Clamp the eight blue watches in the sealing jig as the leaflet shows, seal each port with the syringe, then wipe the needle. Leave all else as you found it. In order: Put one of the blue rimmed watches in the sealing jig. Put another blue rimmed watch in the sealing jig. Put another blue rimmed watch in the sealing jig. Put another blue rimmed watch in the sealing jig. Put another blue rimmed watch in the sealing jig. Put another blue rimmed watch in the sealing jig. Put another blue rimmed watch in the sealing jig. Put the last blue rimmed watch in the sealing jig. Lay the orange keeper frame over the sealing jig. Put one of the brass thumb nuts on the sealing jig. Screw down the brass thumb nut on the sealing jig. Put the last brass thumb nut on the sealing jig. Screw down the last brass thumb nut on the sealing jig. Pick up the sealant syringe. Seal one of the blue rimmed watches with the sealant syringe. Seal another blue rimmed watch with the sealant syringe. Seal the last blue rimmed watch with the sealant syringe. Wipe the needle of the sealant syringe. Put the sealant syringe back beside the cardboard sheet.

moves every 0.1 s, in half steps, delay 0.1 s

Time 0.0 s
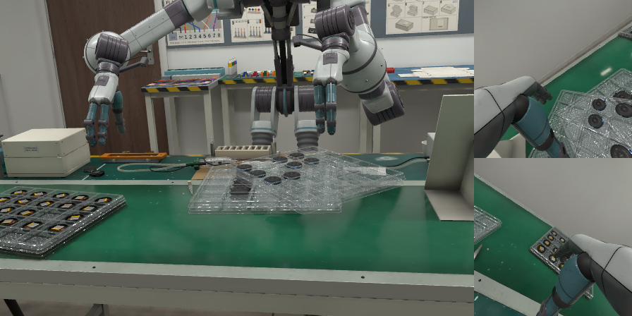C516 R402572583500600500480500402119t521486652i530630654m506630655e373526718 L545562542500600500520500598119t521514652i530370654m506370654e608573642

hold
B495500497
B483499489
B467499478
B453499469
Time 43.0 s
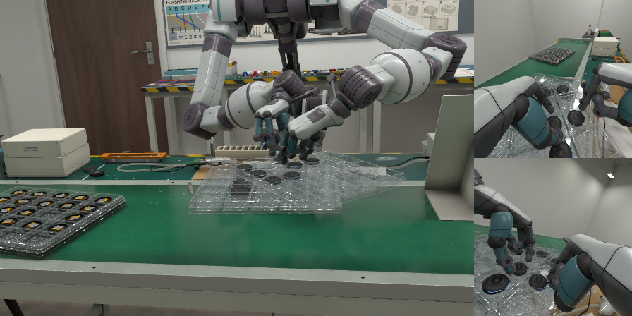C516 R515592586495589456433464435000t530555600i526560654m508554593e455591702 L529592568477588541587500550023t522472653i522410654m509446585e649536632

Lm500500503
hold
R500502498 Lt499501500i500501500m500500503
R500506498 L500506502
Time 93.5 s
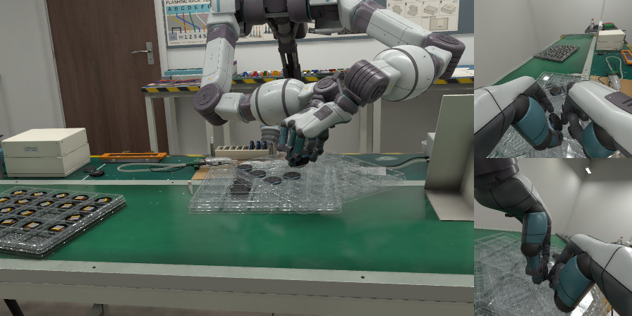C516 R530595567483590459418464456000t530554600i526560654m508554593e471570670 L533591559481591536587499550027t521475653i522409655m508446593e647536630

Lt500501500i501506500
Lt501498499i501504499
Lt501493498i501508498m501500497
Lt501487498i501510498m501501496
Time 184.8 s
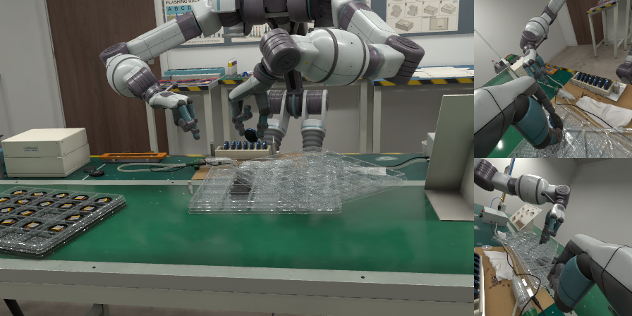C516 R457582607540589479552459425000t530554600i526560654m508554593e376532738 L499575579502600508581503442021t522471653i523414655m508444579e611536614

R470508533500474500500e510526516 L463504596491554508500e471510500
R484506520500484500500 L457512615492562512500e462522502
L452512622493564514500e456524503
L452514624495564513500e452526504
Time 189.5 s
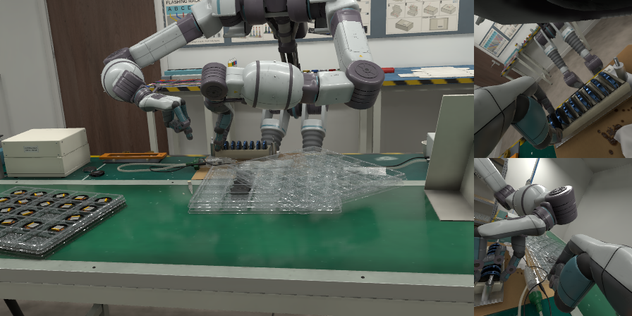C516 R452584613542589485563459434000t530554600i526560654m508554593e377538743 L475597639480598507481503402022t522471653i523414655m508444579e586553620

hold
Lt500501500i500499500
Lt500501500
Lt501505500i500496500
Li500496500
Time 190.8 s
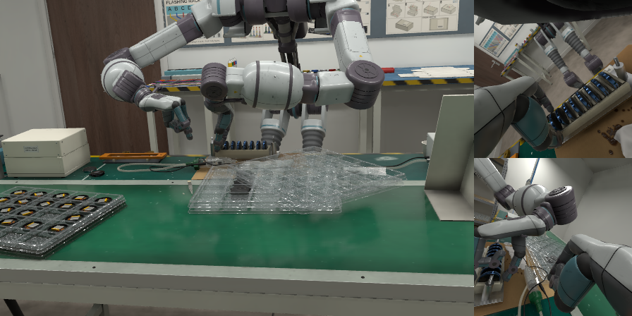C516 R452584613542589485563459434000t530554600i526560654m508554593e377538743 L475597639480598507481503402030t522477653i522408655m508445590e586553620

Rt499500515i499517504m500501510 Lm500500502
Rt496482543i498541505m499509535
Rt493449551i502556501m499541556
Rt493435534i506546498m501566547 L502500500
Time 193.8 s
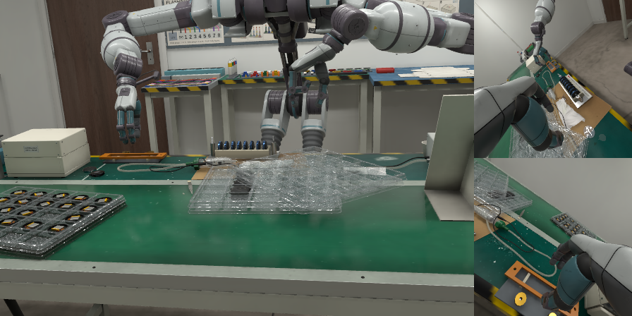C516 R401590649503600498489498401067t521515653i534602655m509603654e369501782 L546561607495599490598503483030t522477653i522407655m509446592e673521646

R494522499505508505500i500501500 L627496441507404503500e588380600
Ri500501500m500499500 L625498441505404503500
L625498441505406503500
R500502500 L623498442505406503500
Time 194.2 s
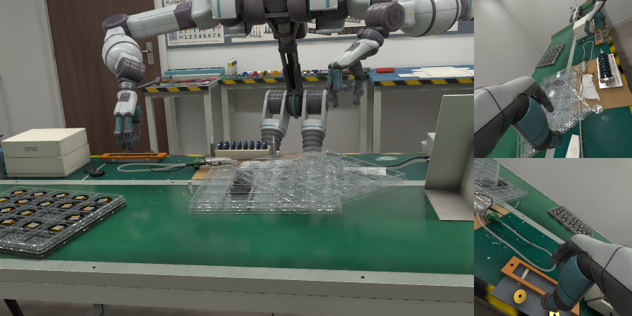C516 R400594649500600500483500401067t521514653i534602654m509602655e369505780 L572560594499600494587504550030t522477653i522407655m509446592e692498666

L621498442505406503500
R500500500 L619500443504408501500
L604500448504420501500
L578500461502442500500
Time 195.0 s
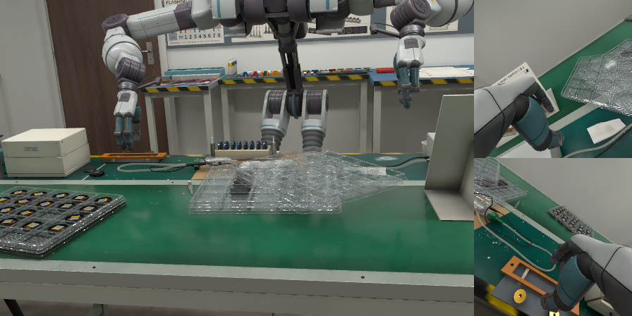C516 R400594649500600500484500401067t521514653i534602654m509602655e369505780 L605559579499600500517500599030t522477653i522407655m509446592e697481679

hold
R500504500t500502500i500499500m500499500
R500512500t500506500i500497500m500497500
R498522500t500502500m500498500
R498528498t500505500i500497500m500497500e500506490
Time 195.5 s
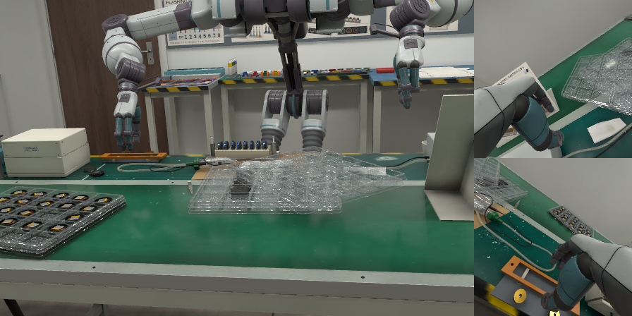C516 R400595649500600500484500401065t521516653i534601654m509601655e369505780 L606559579500600500517500599030t522477653i522407655m509446592e697481678

R498534498t500499500i500499500m500499500
R498534498
R500532502m500501500
R502524500
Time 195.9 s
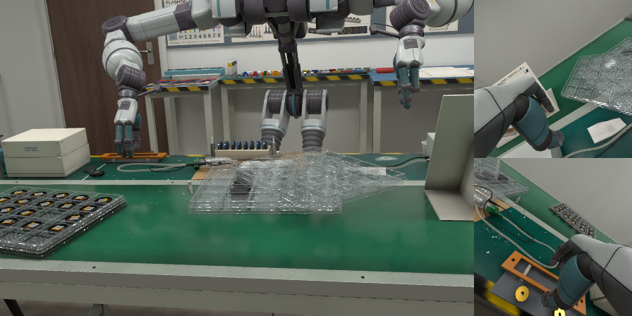C516 R399602649500600500484500401060t521518653i534599654m509599655e369507778 L605560579500600500517500599030t522477653i522407655m509446592e697481678

R500518500
R500512500
R498506500
hold
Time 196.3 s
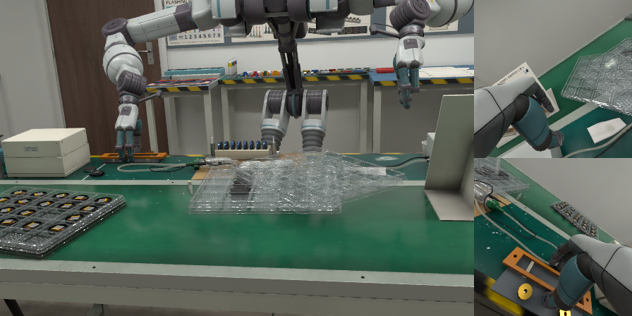C516 R399605649500600500484500401062t521517653i534599654m509600655e369509777 L605559579500600500517500599030t522477653i522407655m509446592e697481678

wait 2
Rt500504500i500497500m500496500
Rt500505500i500495500m500495500
Ri500495500m500495500
R500504500t500505500i500495500m500495500
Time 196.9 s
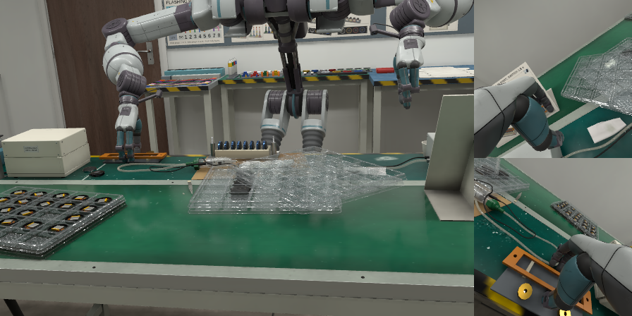C516 R399605649500600501484501401058t522517653i534597654m509596655e369509777 L606559579500600500517500599030t522477653i522407655m509446592e697481678

Rt500505500i500495500m500495500
Ri500495500m500495500
Rt500506500i500495500m500495500
Ri500495500m500495500
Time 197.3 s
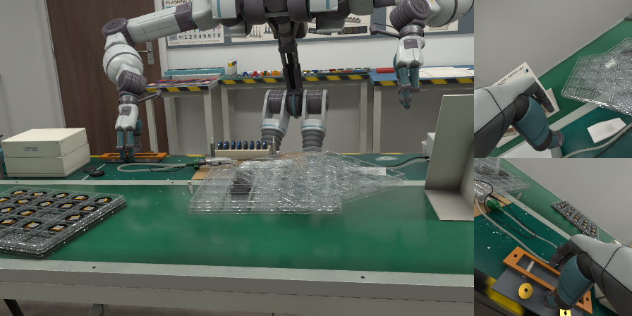C516 R399605649500600501484501401051t521518654i534590654m509590655e369509777 L606559579500600500517500599030t522477653i522407655m509446592e697481678

Rt500507500i500495500m501500500
Rt500507499i500495500
Rt500503499i500501500
Rt501511498i499496499m499494498
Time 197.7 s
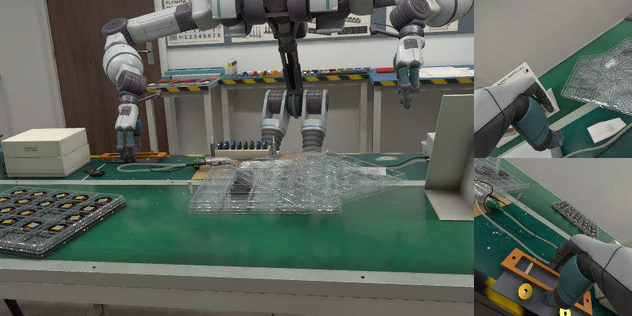C516 R399605649500600501484501401047t521520654i534586655m509589655e369509777 L606559579500600500517500599030t522477653i522407655m509446592e697481678

Rt501519497i499492498m499490497
Rt502526495i499488497m499487496
Ri499487497m500491497
Rt502525495m500490497
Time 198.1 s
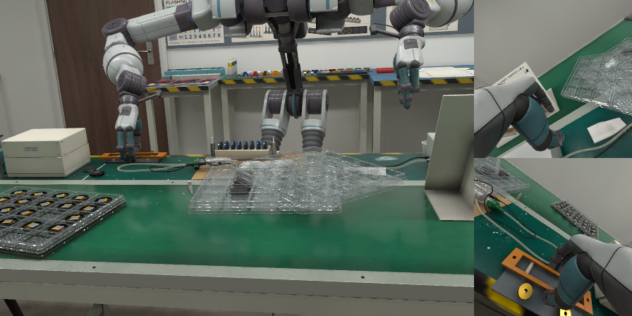C516 R399605649500600501484501401043t521523653i534586655m509586654e369509777 L606559579500600500517500599030t522477653i522407655m509446592e697481678

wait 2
R500500500
R502492500
R510472500
R520450498
R538430494
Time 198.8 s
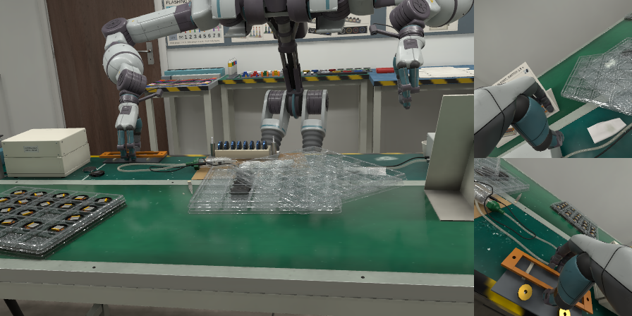C516 R400603649500600500484500401042t521523653i534585655m509586654e369509777 L605560579500600500517500599030t522477653i522407655m509446592e697481678

R558422492
R578430490
R595446484
R609462484e501544445
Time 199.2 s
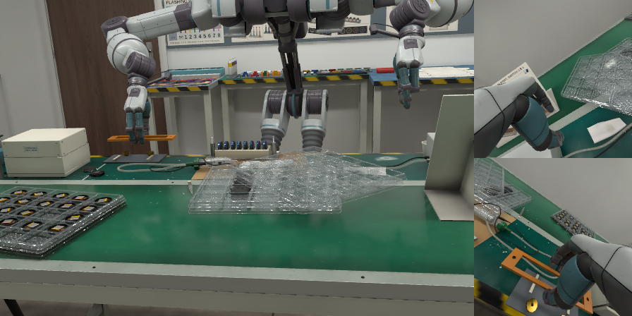C516 R411589648500600500483500401042t521523653i534585655m509586654e369507776 L605559579500600500517500599030t522477653i522407655m509446592e697481678

R617472482e504556430
R619476482
R619480483
R617486484
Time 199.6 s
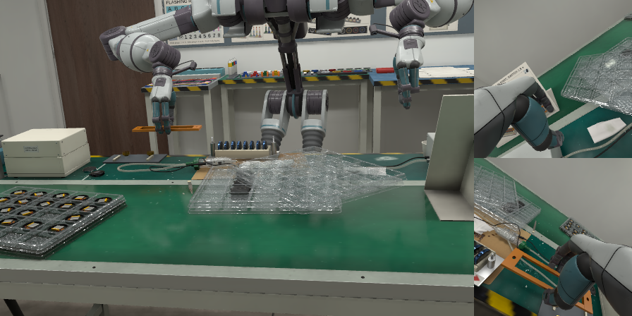C516 R435582644500600500483500401042t521523653i534585655m510586654e370519763 L605560579500600500517500599030t522477653i522407655m509446592e697481678

R615494482e532578397
R615500482e539576394
R613504483e547572394
R613506485e556574396 L500500500
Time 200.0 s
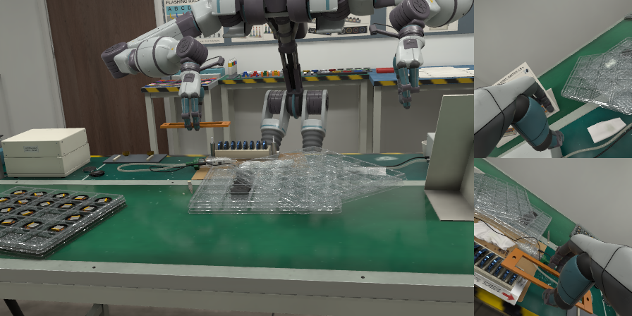C516 R459580640500600500483500401042t521523653i534585655m510586654e376535743 L605559579500600500517500599030t522477653i522407655m509446592e697481678

R611506483e564570395
R609508484e569564398
R599510484e569556410
R575520488e557544439
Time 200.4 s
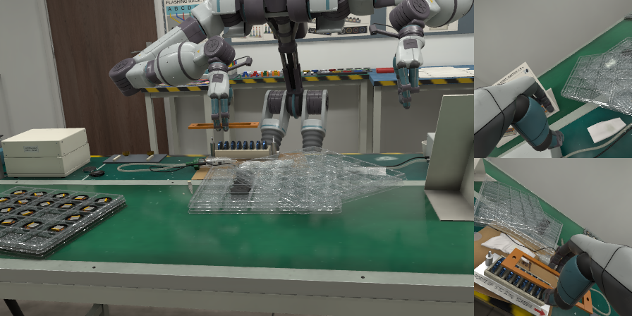C516 R484582636500600500484500401042t521523653i534585655m510586654e392552717 L605559579500600500517500599030t522477653i522407655m509446592e697481678

R550528494
R524528499
R506522501t503524495i498486496
R498512500
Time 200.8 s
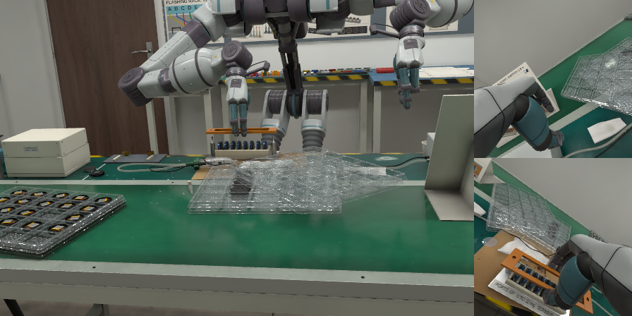C516 R494586635499600500484500401042t521523653i534585655m510586654e397557713 L605560579500600500517500599030t522477653i522407655m509446592e697481678

hold
hold
hold
R500502498500502498500
R499504496
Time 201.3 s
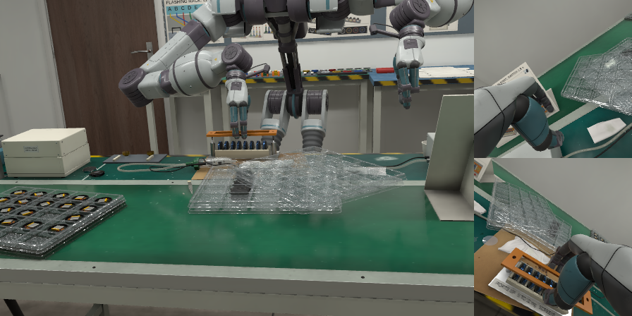C516 R493588635500600500484500401042t521523653i534585654m510586654e397557714 L605559579500600500517500599030t522477653i522407655m509446592e697481678

R500504498498502498500
R500502498498502498500
hold
hold
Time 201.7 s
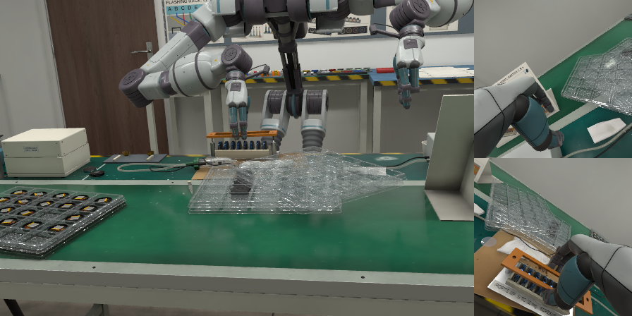C516 R493589635501600499482499402042t521523653i534585654m509586654e397558715 L605559579500600500517500599030t522477653i522407655m509446592e697481678

hold
R500502500
R500504500
R500508500
R500510500
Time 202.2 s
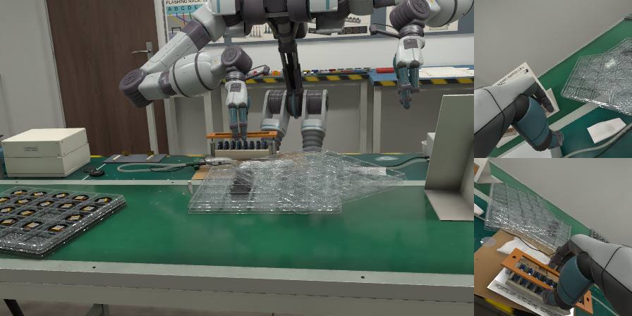C516 R493589634501600499482499402042t521523653i534585654m509586654e397558715 L605559579500600500517500599030t522477653i522407655m509446592e697481678

R500512500
R500510500
R500510500
R502512500
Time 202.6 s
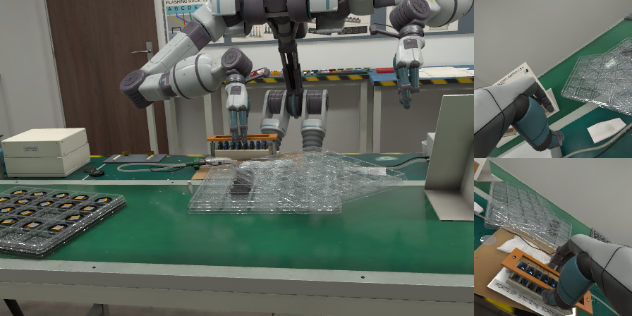C516 R493591634501600499482499402042t522523653i534585654m509586654e397559716 L605559579500600500517500599030t522477653i522407655m509446592e697481678

R502512502
R500512502
R500510500
R500510500e496496501
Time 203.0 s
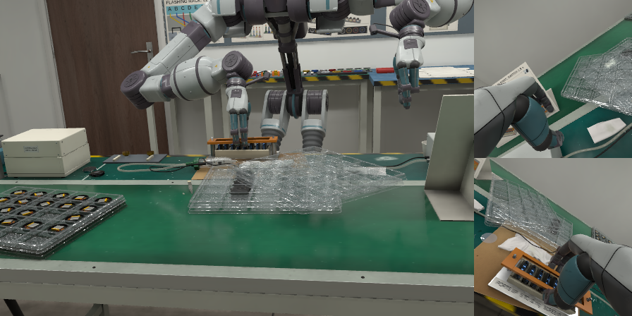C516 R493594635501600499482499402042t522523653i534585654m509586654e398560717 L605559579500600500517500599030t522477653i522407655m509446592e697481678

R500506500e498496498
R500500500
R500500500
hold
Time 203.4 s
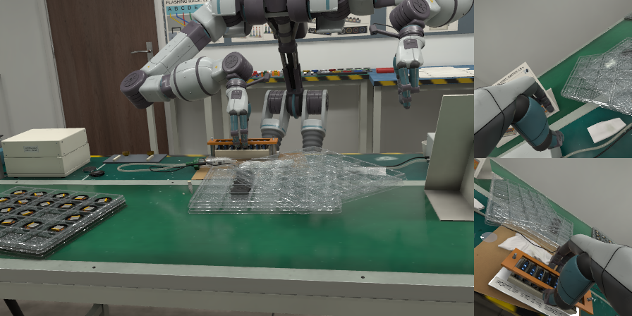C516 R494595635501600499482499402042t522523653i534585654m509586654e397559717 L605560579500600500517500599030t522477653i522407655m509446592e697481678

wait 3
Rt502522496i499488497m499491497
Rt501510499i499495499m500496499
Rt500499500i499500500m501500500
Ri500501500m500501500
hold
Rt500500499i500501500m500501500
Rt500499500i500502500m500502500
Rt500495500i500507500m500507500
Rt500492500i500512500m500511500
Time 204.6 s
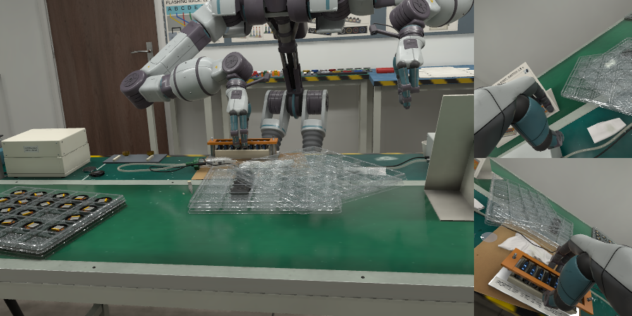C516 R494595635501600499482499402050t521519653i534589655m510590654e397560717 L605559579500600500517500599030t522477653i522407655m509446592e697481678

Rt500495500i500510500
Rt500499500
Rt500502500m499502500
Rt500503500
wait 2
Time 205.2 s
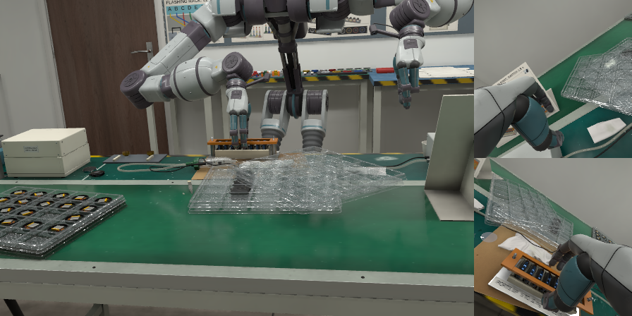C516 R494595635501600499482499402062t521516653i534599655m509599654e397560717 L605559579500600500517500599030t522477653i522407655m509446592e697481678

R500494500
R498486500
R494468501500496500500
R487456505500492500500t500502500i500498500m500499500
